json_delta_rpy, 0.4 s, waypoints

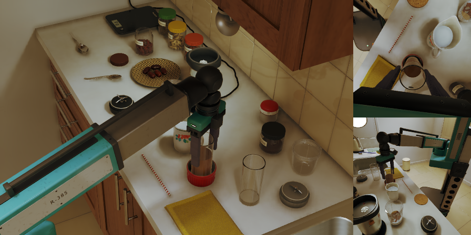R 431 605 1014, 0 0 -100, 31 95 0, 81. Camera 728 -630 2192, -23 74 -64, 95 31 2

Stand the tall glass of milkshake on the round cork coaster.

{"arm": {"position": {"x": -0.2, "y": 0.0, "z": 0.1}, "grip": 0.32}}
